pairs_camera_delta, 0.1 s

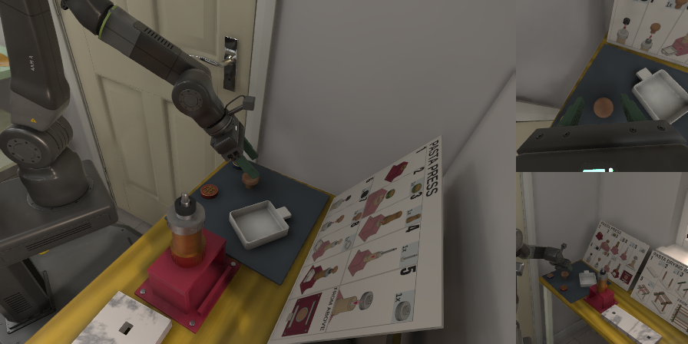R -12 -20 714, 55 64 54, 3 63 -77, 67. Base. Camera 515, 11 -77 -63

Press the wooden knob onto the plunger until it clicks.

position x=-1 y=+5 z=+4 rotation rx=+0.1 ry=+0.0 rz=+0.0 | base forward=+0 left=+0 turn_left=+0.0
